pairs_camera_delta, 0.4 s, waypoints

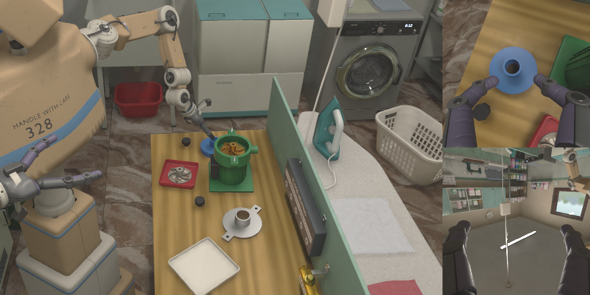R -296 19 917, 66 -39 64, -74 -48 47, 126, tips 0 -74 146, 0 74 147. L -52 -63 1843, 45 51 73, 45 58 -68, 49, tips 0 33 146, 0 -33 146. Base. Camera 1226, 5 -77 -63

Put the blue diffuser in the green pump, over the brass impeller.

R: position x=+0 y=+0 z=+0 rotation rx=+0.0 ry=+0.0 rz=-0.1 | L: position x=+23 y=+3 z=+30 rotation rx=+0.1 ry=-2.1 rz=-1.3 grip=+1 thumb thumb_x=+0 thumb_y=+0 thumb_z=-1 index index_x=+0 index_y=+0 index_z=+0
